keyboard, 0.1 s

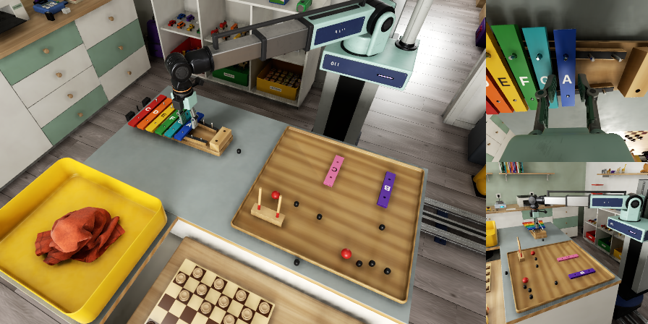R -202 751 834, 0 100 0, 88 0 -47, 39. Camera 812, 0 76 65, 100 0 0

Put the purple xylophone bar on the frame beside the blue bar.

> d3 r7 s1
